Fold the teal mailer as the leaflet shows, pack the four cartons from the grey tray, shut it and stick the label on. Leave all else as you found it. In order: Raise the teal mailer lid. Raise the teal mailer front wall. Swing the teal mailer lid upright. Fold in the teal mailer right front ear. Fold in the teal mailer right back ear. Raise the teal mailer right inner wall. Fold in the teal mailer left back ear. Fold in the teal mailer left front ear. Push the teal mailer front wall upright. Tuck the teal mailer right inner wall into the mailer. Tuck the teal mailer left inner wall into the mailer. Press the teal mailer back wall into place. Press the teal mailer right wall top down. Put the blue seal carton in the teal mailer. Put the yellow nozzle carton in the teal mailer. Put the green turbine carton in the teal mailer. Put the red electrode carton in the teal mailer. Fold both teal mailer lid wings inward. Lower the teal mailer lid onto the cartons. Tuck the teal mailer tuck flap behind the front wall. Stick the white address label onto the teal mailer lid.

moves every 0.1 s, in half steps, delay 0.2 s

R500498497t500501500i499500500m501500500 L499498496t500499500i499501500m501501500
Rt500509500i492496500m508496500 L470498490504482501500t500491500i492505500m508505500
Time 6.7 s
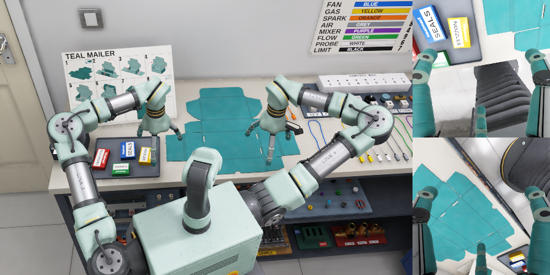C547 R564745478500600500410500457142t500418647i571541647m429541647e622681438 L469749476500600500590500543142t500582647i571459647m429459647e414692431

Rt500512500i490494500m510494500 L426498481513454504500t500488500i490506500m510506500
Rt500511500i491494500m509494500 L387496473520428505500t500489500i490505500m510505500
Rt500508499i491495499m509495499 L367496467524416504500t500492500i491505500m509505500
Rt500506500i491495500m509495500 L361496464527412501500t500494500i490505500m510505500
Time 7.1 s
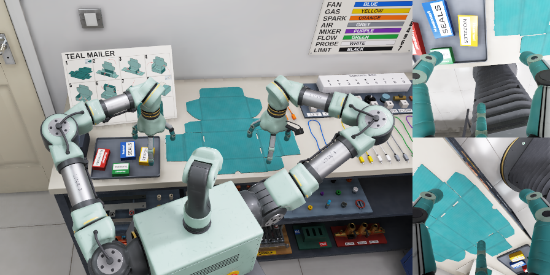C547 R564746478500600500410500457128t500428647i562536647m438536647e622681438 L463749474498600503583500555128t500572647i562464647m438464647e410692429

Rt500505500i491495500m509495500 L363496466528410500500t500495500i490506500m510506500
Rt500506500i490494500m510494500 L363496466530410495500t500495500i491506500m509506500
Rt500507500i490494500m510494500 L363498466530412493500t500493500i490506500m510506500
R500496497t500508500i490494500m510494500 L361498464532412490500t500492500i490506500m510506500
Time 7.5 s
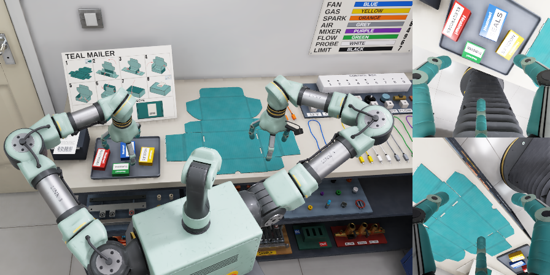C547 R564745478500600500410500457107t500436647i552530647m448530647e622681438 L439748470492598517546488588106t500564647i551470647m449470647e392693416

Rt500508500i490494500m510494500 L360498466532414487500t500492500i490506500m510506500
Rt500508500i490494500m510494500 L360498466534414486500t500492500i490506500m510506500
Rt500508500i490494500m510494500 L361498467535416481500t500492500i489506500m511506500
Rt500508500i489494500m511494500 L389498473528434486500t500491500i489506500m511506500
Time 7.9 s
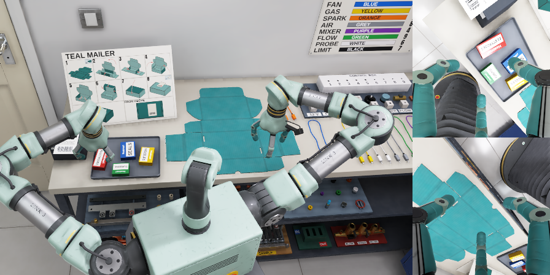C547 R564745478500600500410500457082t500446647i540523647m460523647e622681438 L416748465487595530497470595082t500555647i540477647m460477647e377698399

Rt500511500i489494500m511494500 L433498482518460490500t500489500i489506500m511506500
Rt500512500i490494500m510494500 L473496490t500488500i489506500m511506500
Rt500512500i495497500m505497500 Lt500488500i489506500m511506500
Rt500512500i497498500m503498500 Lt500487500i489507500m511507500
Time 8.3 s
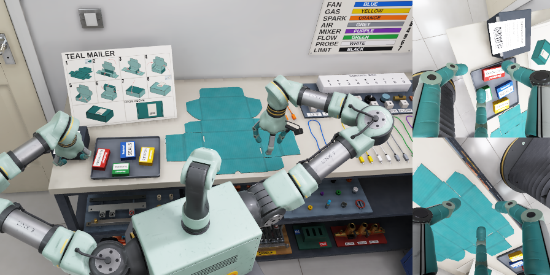C547 R564745477500600500410500457055t500457647i528516647m472516647e622681437 L399748461483591538462458582055t500543647i527484647m473484647e368705384

Rt500501499i497498499m503498499 Lt500487499i489506499m511506499
Rt500509497i486492494m514492494 Lt500487499i494503499m506503499
Rt500505500i499500500m501500500 Lt500487500i496502500m504502500
R499496496t500503501 Lt500489500i498501500m502501500
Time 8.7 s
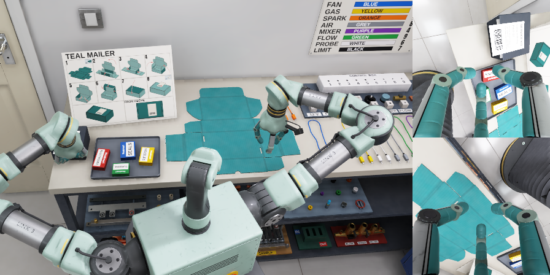C547 R564745478500600500410500457041t500467646i523513646m477513646e622681438 L399748461482591539461458582025t500527647i515491647m485491647e367705383

R500494494t500501502 L500496497t500491496i485509492m515509492
Lt500496500i499501500m501501500
Rt500502500 Lt500490496i488507493m512507493
Ri501500500m499500500 Lt500501502i505496503m495496503
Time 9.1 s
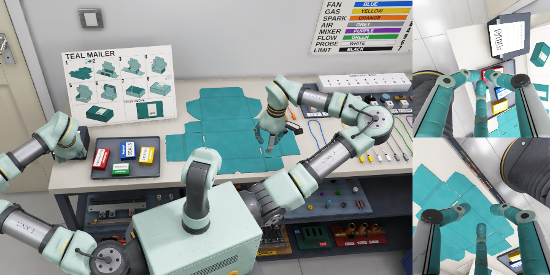C547 R564745477500600500410500457036t500472647i522513647m478513647e622681437 L399748461482591539461458582004t500514645i507496644m493496644e367705383

R500498497
L500498497
B500499499
B496494493
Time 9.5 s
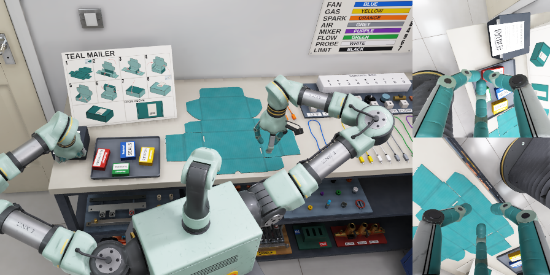C547 R564745477500600500410500457037t500474647i523513647m477513647e622681437 L399748461482591539461458582008t500513646i510494646m490494646e367705383

Li501500500 B489484483
L507494496 B481472470
B474463459
L516490498500500503500 B468456451
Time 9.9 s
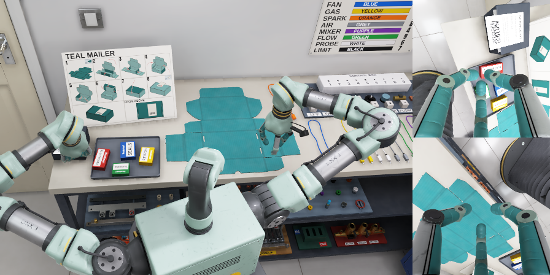C547 R571744475501600500408501460037t500474647i523513647m477513647e627681434 L405749464484591539464458583012t500514646i512493647m489493646e371705385

B465451446
B464450445
B466452446
L494500497 B469456451
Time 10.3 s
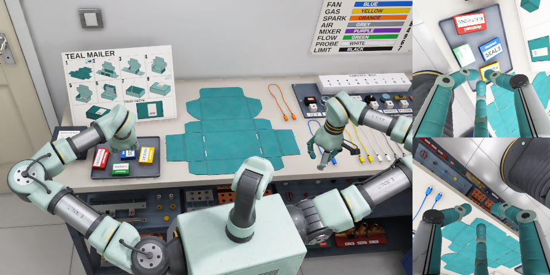C547 R612745458500600500403500475037t500474647i523513647m477513647e657681412 L446748472489591541477457588012t500514646i512493646m489493647e397705400

B474463459
B481473470
B489484482
hold
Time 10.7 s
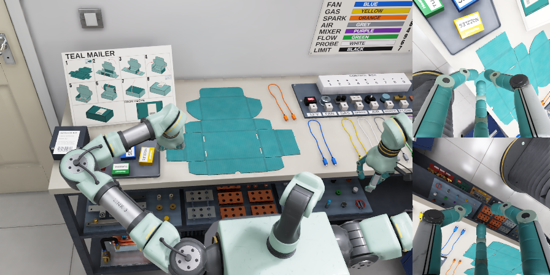C547 R645745439500600500401500488037t500474647i523513647m477513647e684681385 L483747475494590542489457590012t500514646i512493646m489493647e425705410

hold
hold
hold
hold
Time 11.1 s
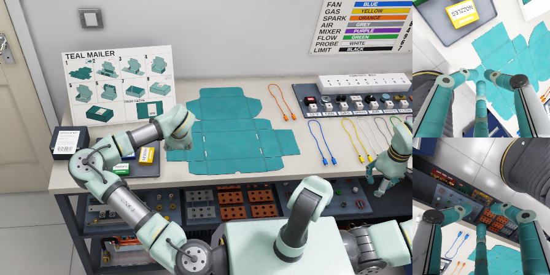C547 R647745436501600500401501490037t500474647i523513647m477513647e689680379 L486748476496591542490458590012t500514646i512493646m489493647e431705412

L506494494
hold
hold
hold
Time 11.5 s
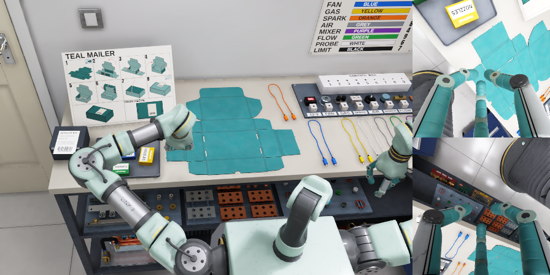C547 R648745435500600500401500490037t500474647i523513647m477513647e689681379 L487748475496590542491457590012t500514646i512493646m489493647e431705412

hold
R503498497501500501500
R507500499503498503500
R510502501504498504500 L500496497
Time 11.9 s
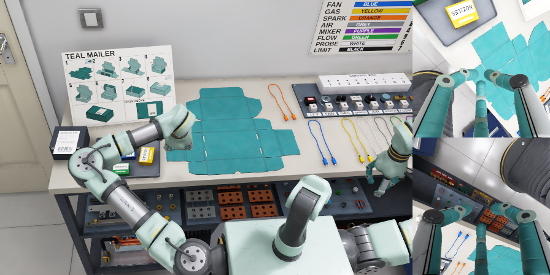C547 R648745436500600500401500490037t500474647i523513647m477513647e689681379 L487748475496591542491458590012t500514646i512493646m489493647e431705412

R511506503506496506500
R513508504507496507500
R516512507510494510500
R518516510511492511500e527560487
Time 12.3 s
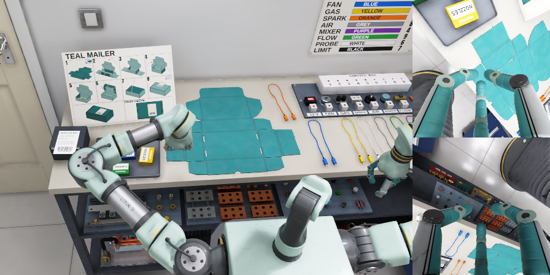C547 R649746436498600502401498488037t500474647i523513647m477513647e691683377 L487748475496591542491458590012t500514646i512493646m489493647e431705412

R516520513513488513500e528568488
R511522517513486513500e527574496
R507526521514482514500e523578503
R500528528516480513500e521584513
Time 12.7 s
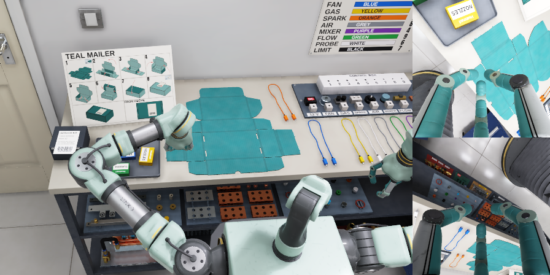C547 R652749439490599508402492483037t500474647i523513647m477513647e695692374 L487748475496591542491458590012t500514646i512493646m489493647e431705412

R492530534516476513500e519590524
R483532540517472511500e514592534
R474532547520468511500e509590542
R461528554523464508500e503588557
